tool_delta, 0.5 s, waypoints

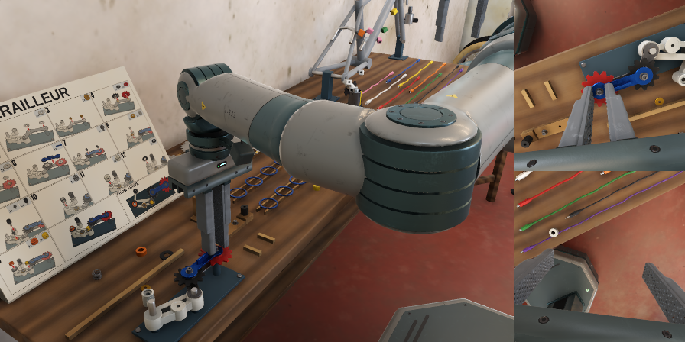R 605 314 1490, 0 100 0, 93 0 37, 128. L -69 474 656, 0 100 0, -71 0 -70, 17. Base. Camera 1323, 0 46 89, 100 0 0

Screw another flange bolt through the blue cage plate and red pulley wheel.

R500500500 L500499492500500477495 B500500500
